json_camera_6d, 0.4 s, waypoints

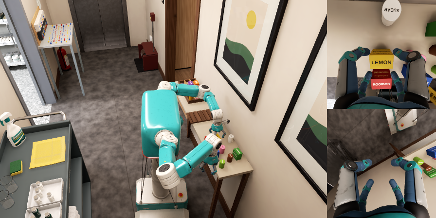R 254 331 1382, 1 77 64, 89 -29 34, 59, tips 0 -36 123, 36 0 123, 0 36 123, -36 0 123. L 402 195 1833, 16 74 66, 87 22 -45, 70, tips 0 42 124, 42 0 123, 0 -42 123, -42 0 123. Base. Camera 2276, -1 -76 -65
{"right": {"position": [0.254, 0.331, 1.382], "rotation": [-0.449, -0.570, 0.688, 0.894, -0.295, 0.339], "gripper": 0.059, "thumb": [0.000, -0.036, 0.123], "index": [0.036, 0.000, 0.123], "middle": [0.000, 0.036, 0.123], "ring": [-0.036, 0.000, 0.123]}, "left": {"position": [0.402, 0.195, 1.833], "rotation": [0.473, -0.641, 0.604, 0.867, 0.218, -0.448], "gripper": 0.070, "thumb": [0.000, 0.042, 0.124], "index": [0.042, 0.000, 0.123], "middle": [0.000, -0.042, 0.123], "ring": [-0.042, 0.000, 0.123]}, "base": [0.000, 0.000, 0.000]}

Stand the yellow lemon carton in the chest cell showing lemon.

{"right": {"position": [0.254, 0.331, 1.382], "rotation": [-0.449, -0.571, 0.688, 0.894, -0.294, 0.339], "gripper": 0.060, "thumb": [0.000, -0.036, 0.122], "index": [0.037, 0.000, 0.123], "middle": [0.000, 0.037, 0.123], "ring": [-0.037, 0.000, 0.123]}, "left": {"position": [0.402, 0.209, 1.844], "rotation": [0.473, -0.641, 0.604, 0.867, 0.219, -0.447], "gripper": 0.053, "thumb": [0.000, 0.032, 0.124], "index": [0.033, 0.000, 0.123], "middle": [0.000, -0.033, 0.123], "ring": [-0.033, 0.000, 0.123]}, "base": [0.000, 0.000, 0.000]}
